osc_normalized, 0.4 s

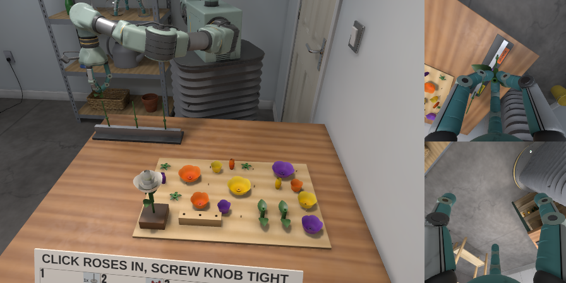R 348 -400 343, 0 0 -100, 0 100 0, 142, tips 0 -82 147, 71 41 147, -71 41 147. L 551 245 214, 3 5 -100, 57 -82 -3, 6, tips 0 10 146, 10 -6 146, -9 -5 146. Base. Camera 492 1307 672, -28 -76 -58, -94 34 0

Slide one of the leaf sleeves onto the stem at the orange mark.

[0.002, -0.001, -0.001, 0.000, 0.000, 0.000, -1.00, 0.000, 0.000, 0.000, 0.000, 0.000, 0.000, 0.000, 0.000, 0.000, -0.003, -0.003, -0.107, 0.000, 0.000, 0.000, 1.00, 0.000, 0.000, 0.000, 0.000, 0.000, 0.000, 0.000, 0.000, 0.000, 0.000, 0.000, 0.000]
